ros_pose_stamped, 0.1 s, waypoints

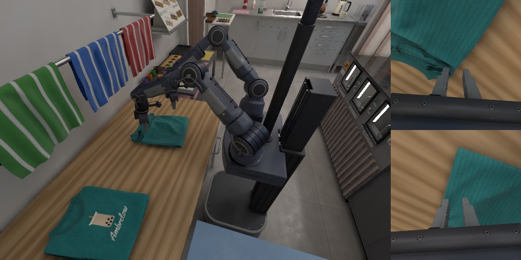R 538 -133 954, 3 -3 -100, -54 84 -4, 22. L 620 99 954, 8 -1 -100, -53 85 -5, 24. Base. Camera 138 738 1650, 20 -69 -69, -96 -28 0
right_pose: {position: {x: 0.5379, y: -0.1331, z: 0.9537}, orientation: {x: -0.280, y: 0.960, z: -0.018, w: 0.012}}
right_gripper: {position: 0.0222}
left_pose: {position: {x: 0.6195, y: 0.0991, z: 0.9537}, orientation: {x: -0.278, y: 0.960, z: -0.014, w: 0.038}}
left_gripper: {position: 0.0239}
base: {forward: 0.0000, left: 0.0000, turn_left: 0.000}

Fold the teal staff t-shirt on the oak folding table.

right_pose: {position: {x: 0.5240, y: -0.1234, z: 0.9477}, orientation: {x: -0.131, y: 0.991, z: -0.008, w: 0.006}}
left_pose: {position: {x: 0.6319, y: 0.0805, z: 0.9471}, orientation: {x: -0.131, y: 0.990, z: -0.007, w: 0.043}}
left_gripper: {position: 0.0246}
base: {forward: 0.0000, left: 0.0005, turn_left: -0.001}
